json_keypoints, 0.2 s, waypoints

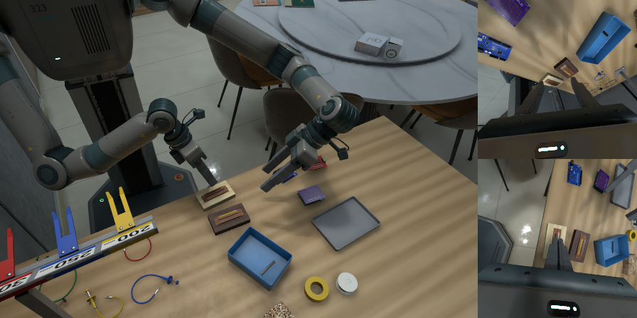R 458 244 72, 22 36 -91, 94 15 29, 2. L 554 377 133, -16 -59 -79, 86 -48 19, 70. Camera 1035 99 801, -63 25 -73, 38 93 0
{"right": {"points": [431.3, 200.6, 181.0, 447.8, 241.9, 69.0, 468.3, 245.3, 75.4]}, "left": {"points": [573.1, 448.2, 228.0, 592.8, 355.7, 141.6, 516.0, 398.8, 124.5]}}

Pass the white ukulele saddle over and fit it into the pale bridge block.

{"right": {"points": [431.9, 204.3, 171.0, 448.6, 242.7, 58.1, 467.6, 245.7, 63.7]}, "left": {"points": [573.0, 448.1, 227.8, 592.8, 355.7, 141.3, 516.0, 398.8, 124.2]}}
